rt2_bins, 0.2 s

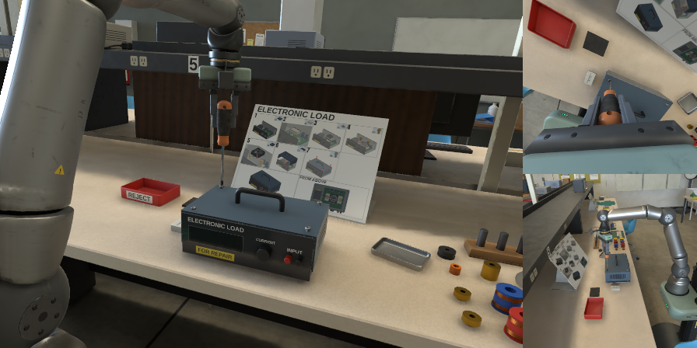R 529 -46 259, 0 0 -100, 47 -88 0, 31. Base. Camera -194 -362 388, 91 28 -30, 31 -95 6

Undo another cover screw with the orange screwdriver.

0 127 129 128 127 128 218 205 128 128 128
